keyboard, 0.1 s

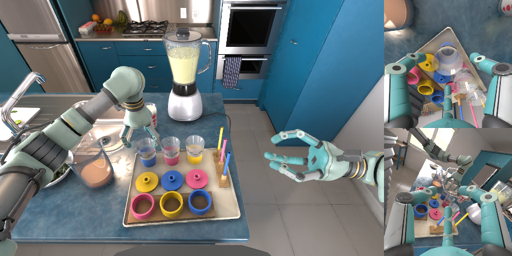R 201 353 284, -98 0 21, 21 0 98, 50, tips 0 -33 147, 29 16 146, -29 17 147. L -181 499 472, 0 100 0, 0 0 100, 95, tips 0 56 146, 48 -28 147, -48 -28 147. Base. Head 0 43. Camera 646, 0 68 73, 100 0 0

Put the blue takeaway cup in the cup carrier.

L> f9
